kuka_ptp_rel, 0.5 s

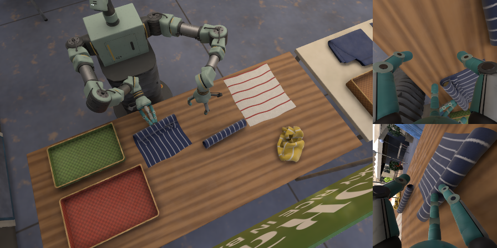R joints 99 0 -132 133 69 -131 9, 480 -5 63, 90 9 -42, -42 -4 -91, 49, tips 0 -63 146, 13 11 155, -15 8 155. L joints 102 47 -97 94 -118 110 14, 523 281 120, 0 0 -100, 100 4 0, 100, tips 0 58 147, 50 -29 146, -50 -29 147. Torso joints 255. Base. Camera 993 -27 1203, -34 16 -93, 41 91 1

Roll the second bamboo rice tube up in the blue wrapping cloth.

R: PTP_REL {A1 0.40, A2 0.72, A3 -0.26, A4 -1.37, A5 -3.12, A6 3.26, A7 -3.38}
R: GRIP(49.2)
L: PTP_REL {A1 -0.01, A2 -0.03, A3 -0.01, A4 -0.06, A5 0.00, A6 0.00, A7 -0.03}
L: GRIP(100.4)
